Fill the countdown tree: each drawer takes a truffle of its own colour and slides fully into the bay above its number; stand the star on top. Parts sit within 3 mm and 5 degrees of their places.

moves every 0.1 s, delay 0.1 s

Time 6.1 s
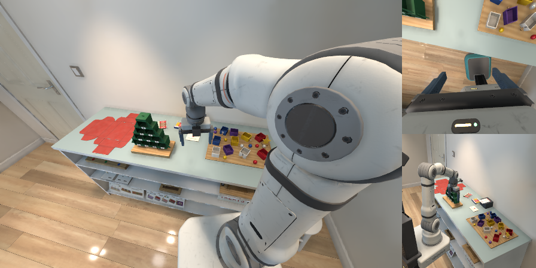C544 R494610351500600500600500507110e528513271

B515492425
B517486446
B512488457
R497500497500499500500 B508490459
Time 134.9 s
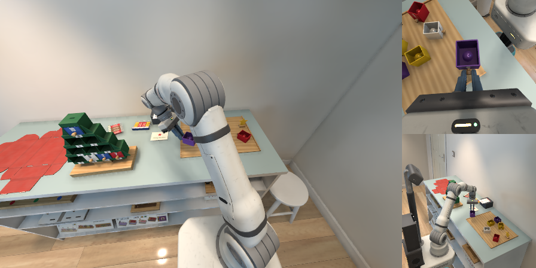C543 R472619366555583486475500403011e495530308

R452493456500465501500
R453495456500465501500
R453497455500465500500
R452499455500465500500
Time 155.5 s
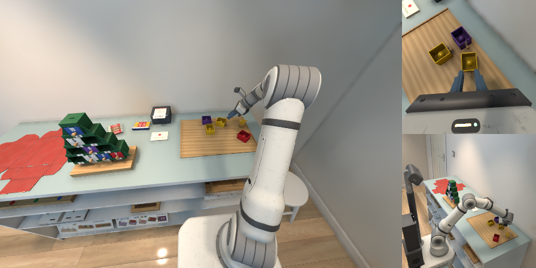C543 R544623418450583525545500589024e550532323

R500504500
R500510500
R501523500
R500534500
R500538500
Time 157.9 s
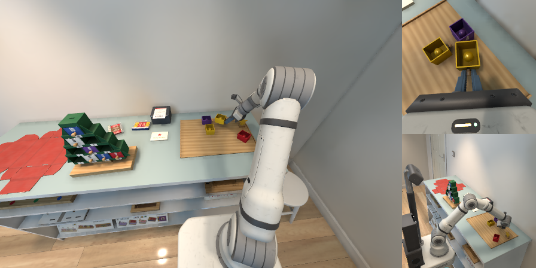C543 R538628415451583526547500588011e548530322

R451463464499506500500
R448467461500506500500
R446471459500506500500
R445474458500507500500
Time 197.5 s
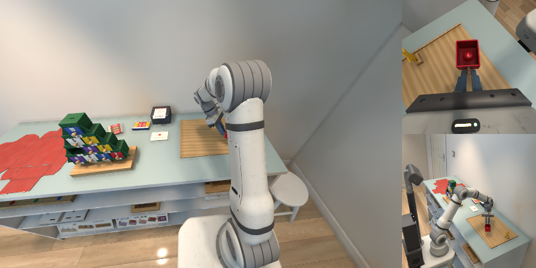C543 R526624380553583481466500406011e517525313

R438494463500475501500
R438494463499474501500
R438494463499474500500
R439495462500473500500
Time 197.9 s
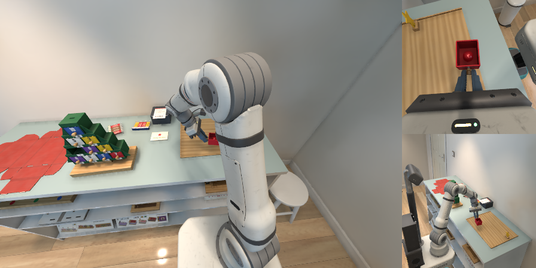C543 R501622365556583501501500400011e510521299

R439494462500473501500
R439494461499473501500
R439494462499473500500
R439495462499472500500
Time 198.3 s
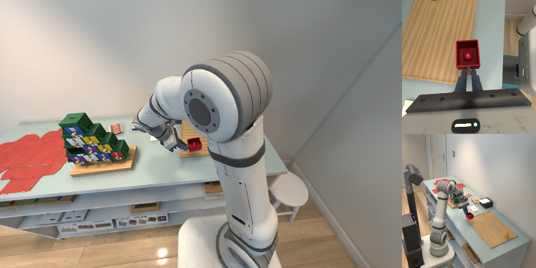C543 R476619350552583522538500408011e506519287

R439495463500472501500
R438494464500473501500
R436494466499473500500
R434494469499473500500
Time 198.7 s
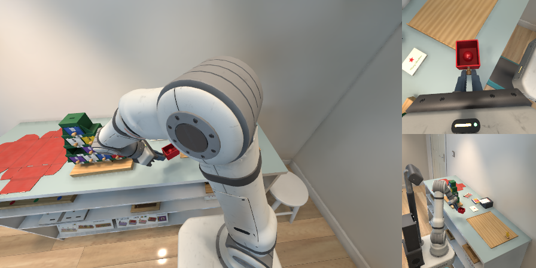C543 R452617335540583540570500429011e500519280

R433495471499474500500
R432494474500475501500
R430495476500476501500
R429494479500477501500
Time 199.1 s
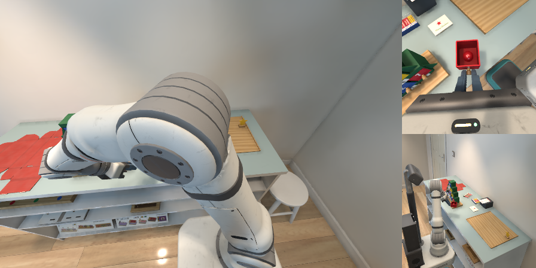C543 R425614324524583551591500458011e490523275

R428494481500477500500
R428494484500478500500
R428495487500478501500
R432496491500480501500
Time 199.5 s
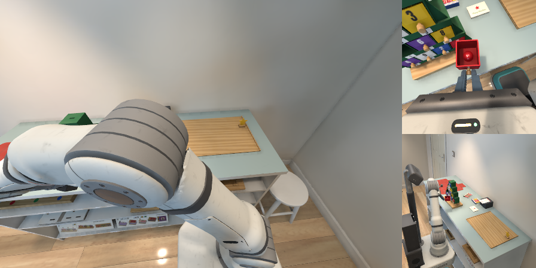C543 R397612316508583556599499487011e477530273

R438496497500482501500
R450498505500486501500
R463499512500489501500
R478500517
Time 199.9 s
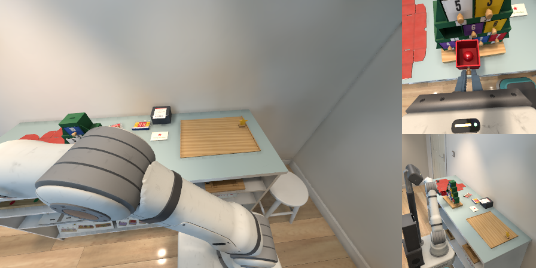C543 R375611315495583556600500510011e467538274

R489500518500497500500
R496501514
hold
R500500502
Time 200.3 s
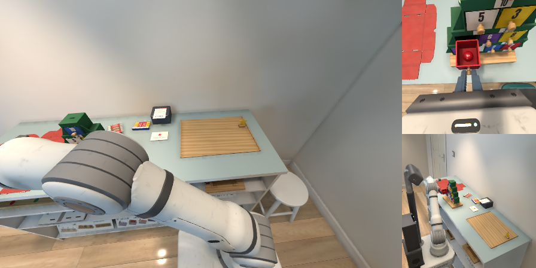C543 R370611321492583555599500514011e465540276

hold
hold
R500500500
hold
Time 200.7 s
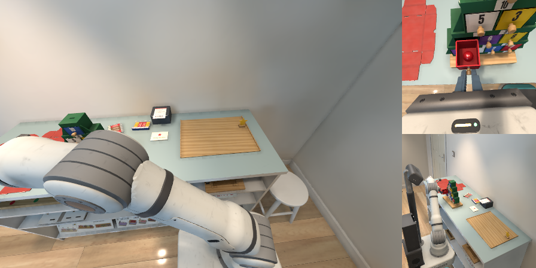C543 R370611321492583555599500514011e465540276

hold
R500500501
R500501503501499500500
R499501505
R499501506
R499500506
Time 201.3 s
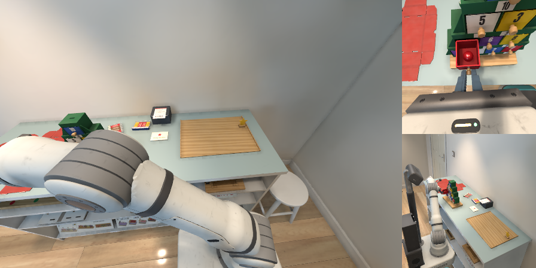C543 R370612323492582556599500515011e464541277

R500500505
hold
hold
hold
R500500503
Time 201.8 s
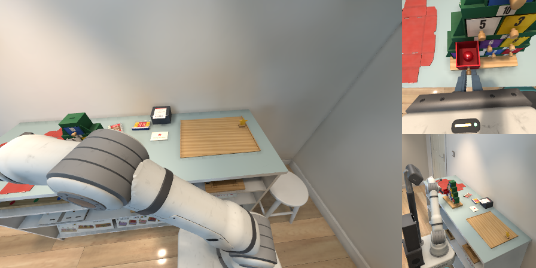C543 R370612324492582556599500515011e464541277

R499501508
R498501517
R496500523
R496499527
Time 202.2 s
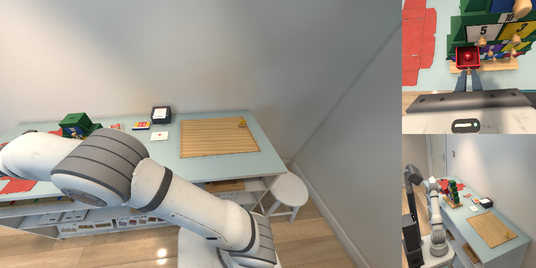C543 R369612330492583556599500515011e463542280

R497500526
R498500519
R498499511
hold
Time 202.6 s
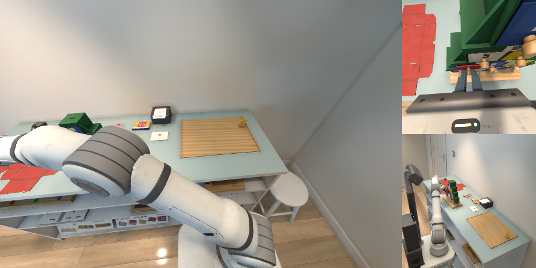C543 R368612338492583556599500515011e462545283

hold
R500500500500500499513
hold
R500500500500500500500
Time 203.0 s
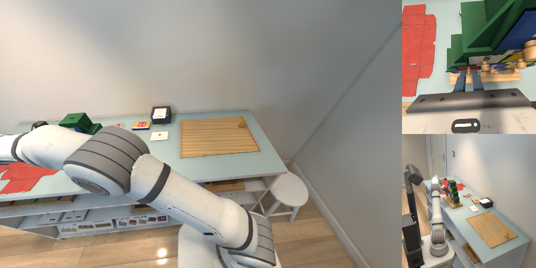C543 R368612338493583556599499515024e461545284

R500500500
R501499499
R501499494
R504497488
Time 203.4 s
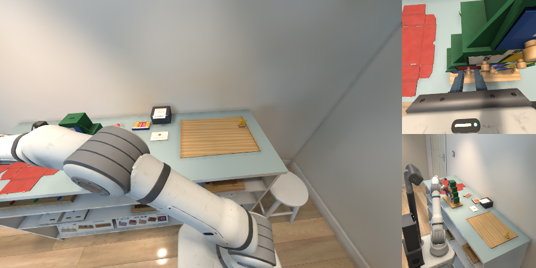C543 R368612337492583556599499515024e462545283

R516495483500497500500
R530494483499494500500
R550495491498491500500
R563498501498488499500
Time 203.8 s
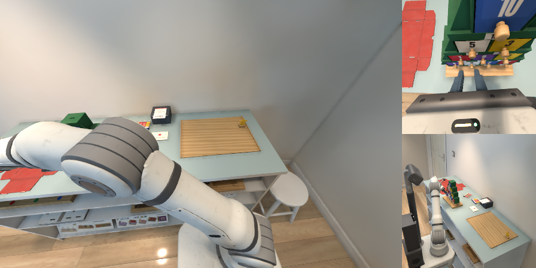C543 R379610331488583554597500522024e473534280

R571501510498486499500
R572502513498486499500
R572503516497486499500
R572503518497485498500
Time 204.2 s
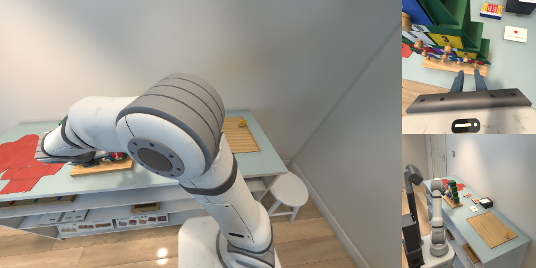C543 R407611336478585549591500541024e499519279

R571503521497484498500
R569503522497484498500
R564503524498484498500
R559503524498484498500
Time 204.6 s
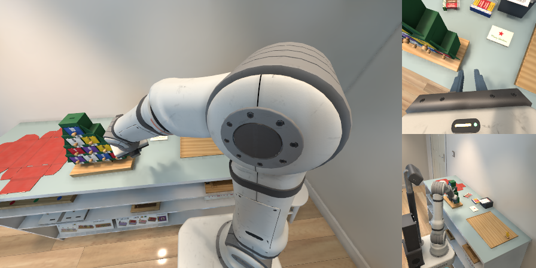C543 R435612344470587540580500560024e520514276

R555503524498484498500
R552502525498484498500
R552502526498484497500
R553502529498483497500
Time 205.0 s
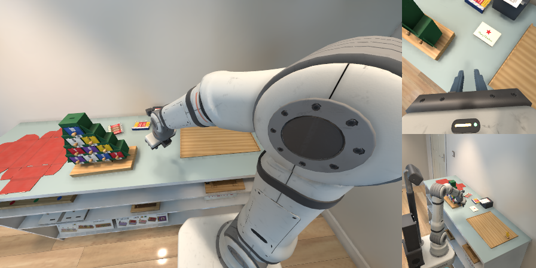C543 R457613355464588531565500576024e528513274

R556502532499481497500
R559502535499480497500
R560503537499480497500
R561504539500480498500
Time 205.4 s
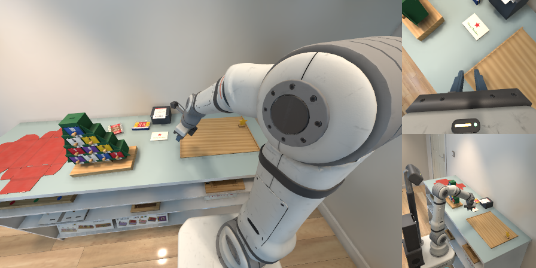C543 R481613368461590519544500590024e529513280

R562504539500481499500
R563503538500483500500
R563503538500485500500
R563503538501486502500
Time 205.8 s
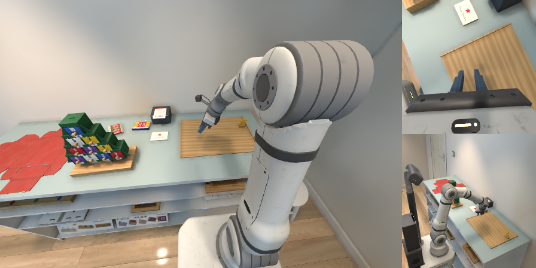C543 R506615383457590509521500598024e533517296

R564504537501487503500
R564504537501489504500
R564503537501491505500
R564503536500492506500
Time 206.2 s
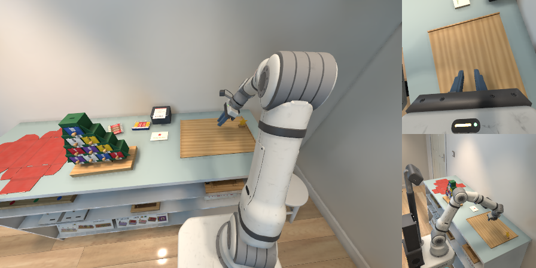C543 R532616397451587503506500600024e543524313

R564504535500492507500
R563504535500493507500
R559504533500493507500
R548504526500494506500
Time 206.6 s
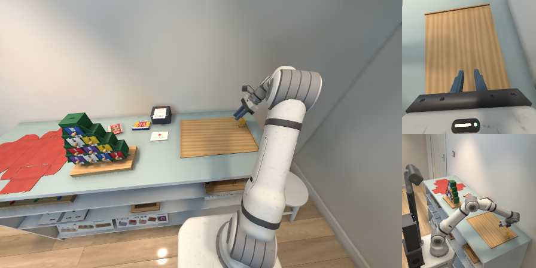C543 R557617411442581497495500600024e559540330

R535504519500496504500
R519502511500498502500
R509502505
R502501502
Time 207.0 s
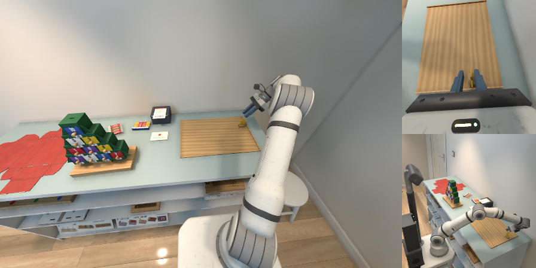C543 R567619416439579494491500600024e566549337

hold
hold
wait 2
R499504501500500501500
R499510502
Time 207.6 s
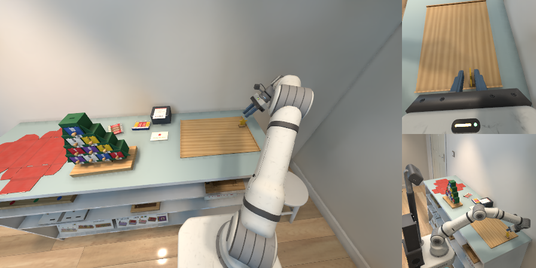C543 R567619417439579495491500600024e566550337

R499521502
R499529501
R500529501
R500524500
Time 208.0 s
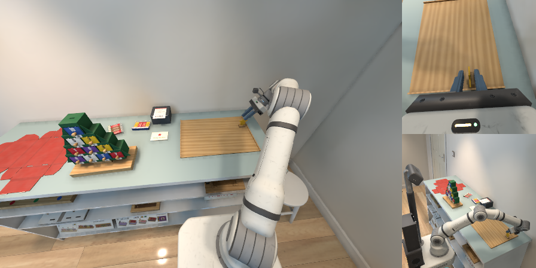C543 R567628417438578494491500600024e567553340

R500513500
R500505500
hold
R500500500500500500476
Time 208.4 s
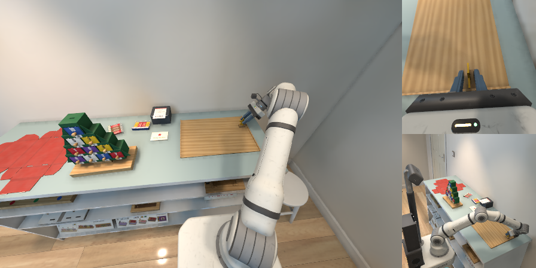C543 R567633417438579495491500600024e567554341

hold
hold
hold
hold
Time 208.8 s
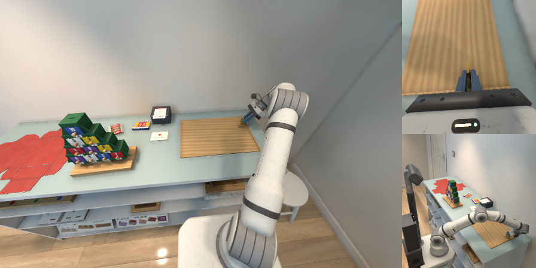C543 R567632417438578494491500600004e567554341

hold
hold
hold
R500494500
R499487499
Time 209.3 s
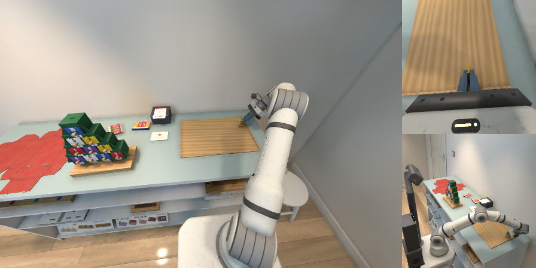C543 R567632417438578494491500600004e567554340

R495475497
R487465494
R470459489
R455459483
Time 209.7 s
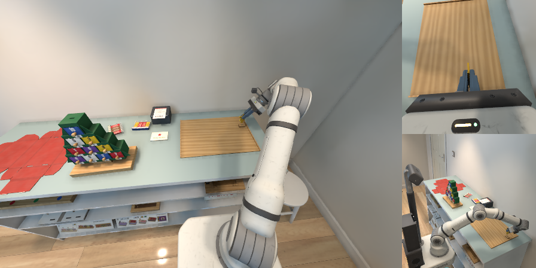C543 R561620415438579495491500600004e563547336

R444463479500499500500
R439467477
R437472476
R436473475
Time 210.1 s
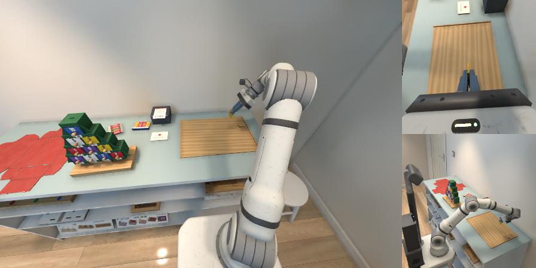C543 R538606407439579495491500600004e550532324

R436474476500499500500
R435474476
R435475476
R436475475
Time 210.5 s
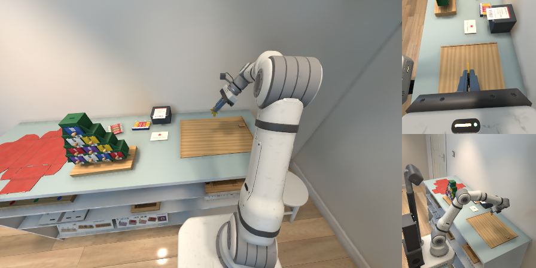C543 R511596397439579494490499599004e538523312

R436475476
R435474476499499500500
R435474476
R436474476
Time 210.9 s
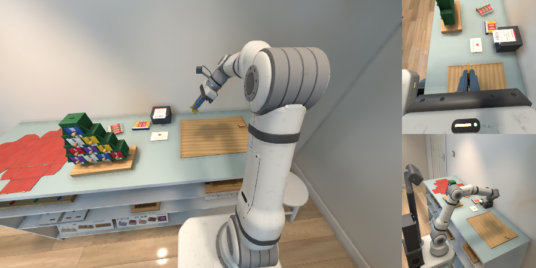C543 R485586388439579493489500599004e530519301

R436475476
R436475476500499501500
R435476476
R435476476
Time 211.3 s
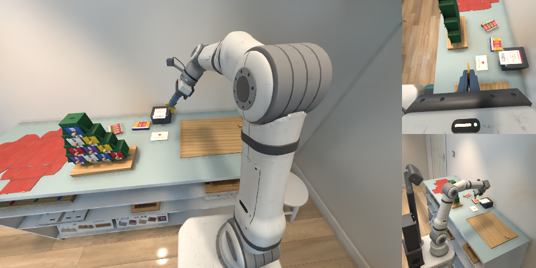C543 R459576378439579493488500599004e524517295

R434477476
R434479476
R434480476500499501500
R434481476
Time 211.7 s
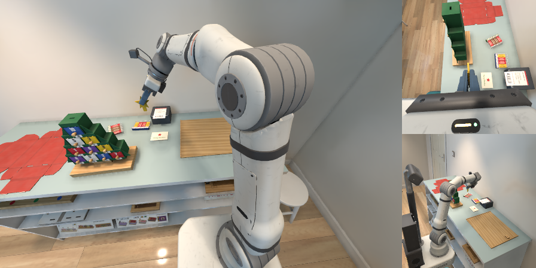C543 R433568369439579493488500599004e517518293

R433482476
R433483477500500500500
R433484476
R433486476
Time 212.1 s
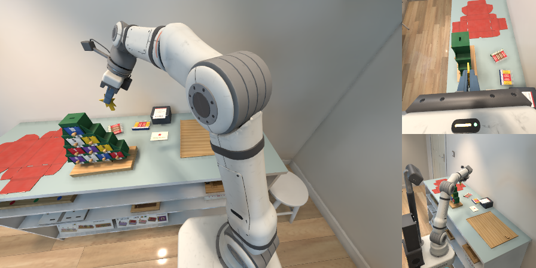C543 R406561359440579492487500599004e505521296

R437489477500499501500
R444493480
R458499485
R471505490
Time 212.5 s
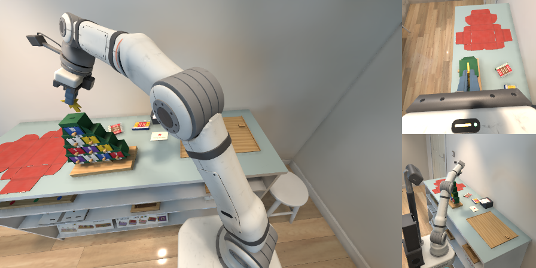C543 R383558351439579492486500599004e492528299

R485508495
R495508499
R500505500
hold
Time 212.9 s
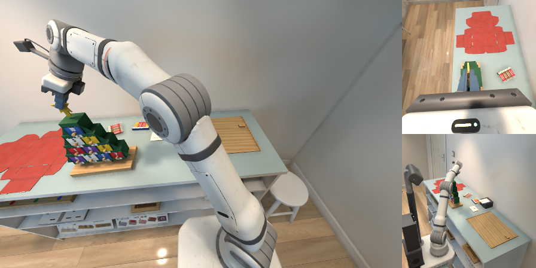C543 R379561350439579492486500599004e489529299

hold
hold
R500500500
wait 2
R500501500
R499502502
R499504502500501500500
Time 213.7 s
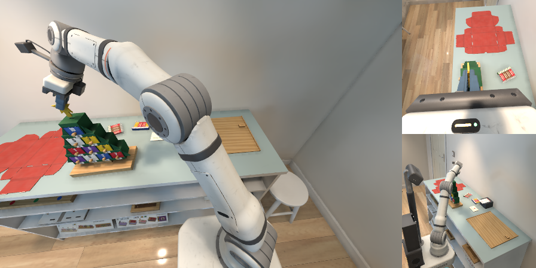C543 R379561350439579492486500599004e489529300

R499505502
R500505500
R500505500
R500506500
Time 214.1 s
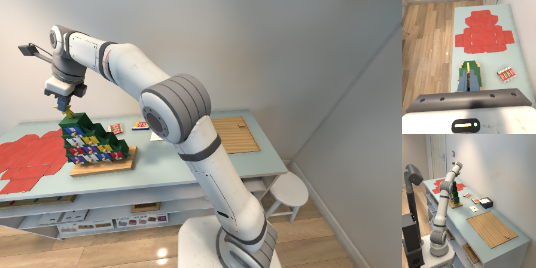C543 R379563351439579492487500599004e489529299

R500506500
R500506500
R500506500
R500505500
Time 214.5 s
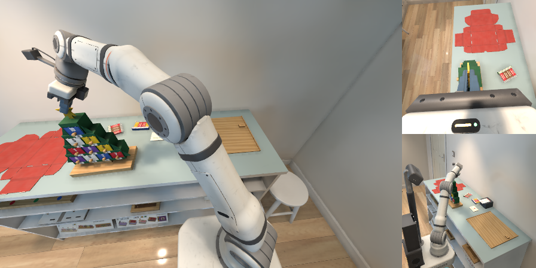C543 R379566351439579492487500599004e489529299

hold
R500501500
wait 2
R500501500499500499518
hold
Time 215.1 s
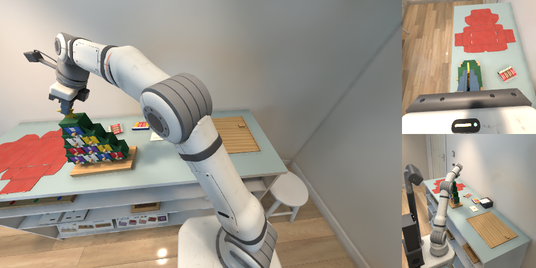C543 R379566351439579492487500599004e489529299

R500501500500500500500
hold
hold
hold
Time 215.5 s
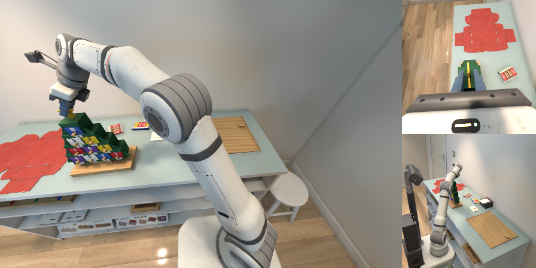C543 R379567351439579492487500599022e489529299

R502497500
R506492501
R515480502
R527466503
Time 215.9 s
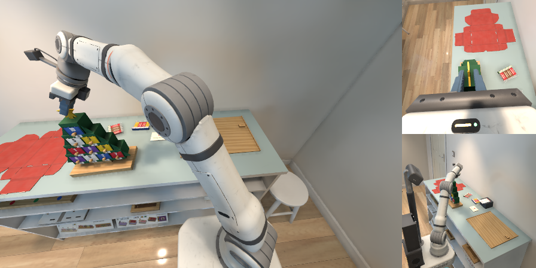C543 R382564351439579492487500599022e491528299

R535455504
R538453504
R531461504500500499540
R522473503500500499540
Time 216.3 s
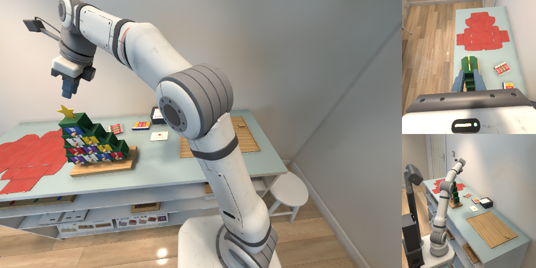C543 R395546353439579492487500599022e499524297

R512485502500500500540
R504493501500500500539
hold
hold
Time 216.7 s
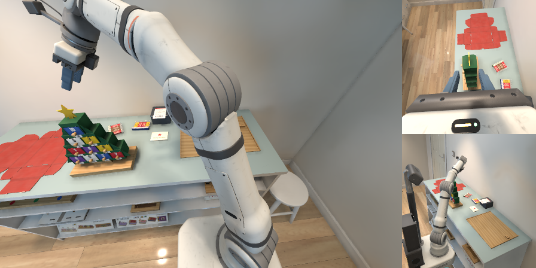C543 R398542353439579493488500599054e500523297

hold
hold
hold
hold
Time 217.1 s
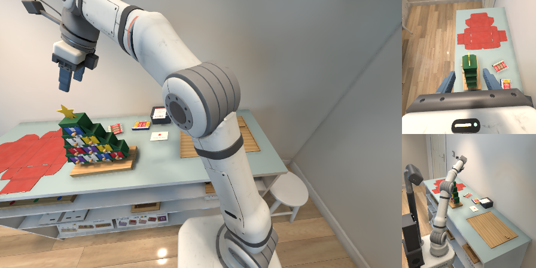C543 R398542353439579492488500599066e500523297

hold
hold
hold
hold
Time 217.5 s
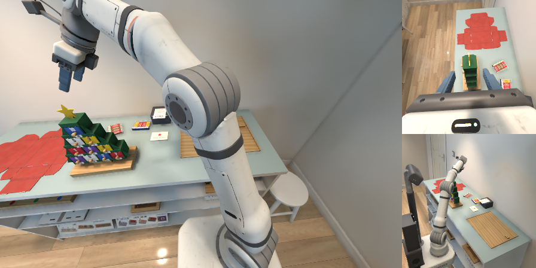C543 R398542353439579492488500599066e500523297

hold
hold
hold
hold
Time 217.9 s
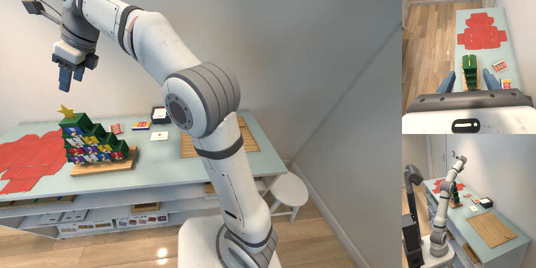C543 R398542353439579492488500599066e500523297

done
